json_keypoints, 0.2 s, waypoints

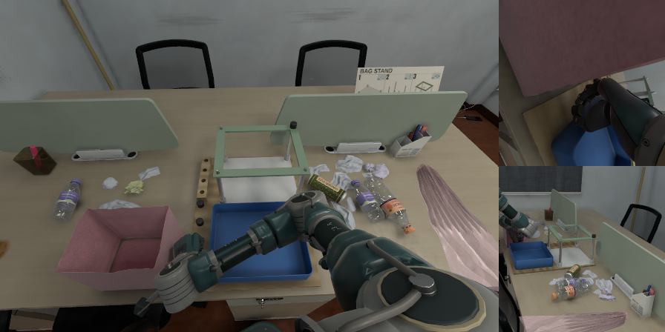R 382 22 811, 5 -33 -94, 99 15 0, 19, tips 15 28 125, 24 62 126, 6 64 125, -10 41 60, -21 40 54. Base. Head -24 49. Camera 124 -34 1470, 60 -27 -76, -41 -91 0
{"arm": {"points": [375.9, 61.7, 923.7, 362.5, 19.1, 810.6, 401.6, 24.8, 810.7], "thumb": [14.6, 28.3, 124.5], "index": [24.5, 61.8, 126.2], "middle": [6.3, 63.9, 125.0], "ring": [-9.7, 40.9, 60.2], "little": [-21.3, 40.4, 54.4]}, "base": [0.0, 0.0, 0.000], "head": [-0.419, 0.854]}

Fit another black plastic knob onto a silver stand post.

{"arm": {"points": [376.0, 61.2, 927.8, 369.9, 19.6, 814.7, 394.6, 23.3, 814.7], "thumb": [15.6, 33.3, 123.1], "index": [23.5, 56.8, 124.6], "middle": [6.3, 63.1, 124.4], "ring": [-9.8, 40.6, 60.3], "little": [-20.7, 40.4, 54.6]}, "base": [0.3, 0.5, 0.000], "head": [-0.410, 0.855]}
